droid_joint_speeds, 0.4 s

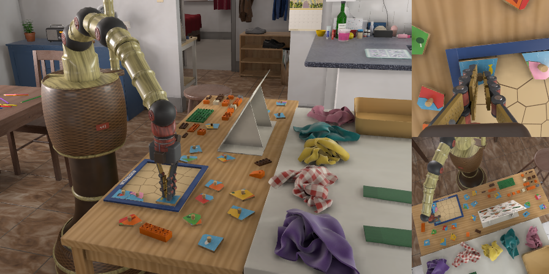R joints 3 68 16 41 0 55 54, 832 -43 42, 0 -1 -100, -84 -54 1, 9. Torso joints 307. Base. Camera 1874 -626 725, -75 54 -38, 59 81 -3

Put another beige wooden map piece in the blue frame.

[0.00, 0.06, -0.03, -0.05, 0.00, 0.02, 0.00, 1.00, 0.000, 0.000, 0.000, 0.000]
